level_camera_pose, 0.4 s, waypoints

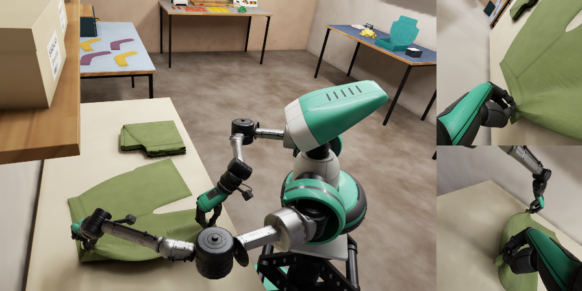R 43 813 725, 4 100 -9, -93 1 -36, 0, tips 19 45 122, 26 56 126, 6 51 123, -10 43 56, -22 42 51. L -336 869 655, -17 98 -12, 50 -2 -87, 0, tips 18 -50 120, 25 -59 126, 5 -45 120, -10 -43 56, -22 -42 51. Base. Camera 1748, 5 56 83, 100 -9 0
R511703431504600491407501464000t500500500i500500500m500500500r500500500l500500500 L416717414483598488550498413000t500500500i500500500m500500500r500500500l500500500 B500500500

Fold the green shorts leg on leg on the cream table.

R509695437507599486406502466001t503535477i493478489m498485490l501500500 L415714416481597484547495412000t503469479i494526488m500509494
